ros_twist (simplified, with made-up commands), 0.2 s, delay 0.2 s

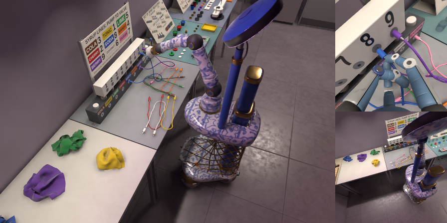R 656 -204 1042, 68 -39 -62, -73 -33 -59, 18, tips 0 28 102, 7 -10 142, -7 -7 144. Base. Camera -143 1226 2169, 27 -62 -74, -92 -39 -1

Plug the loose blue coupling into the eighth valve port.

twist: {linear: {x: 0.002, y: 0.003, z: 0.001}, angular: {x: 0.00, y: 0.00, z: 0.00}}
gripper: {position: 0.021}
thumb: {thumb_x: 0.000, thumb_y: 0.000, thumb_z: 0.000}
index: {index_x: 0.000, index_y: 0.000, index_z: 0.000}
middle: {middle_x: -0.005, middle_y: -0.010, middle_z: 0.000}
cmd_vel: {linear: {x: 0.000, y: 0.000}, angular: {z: 0.00}}
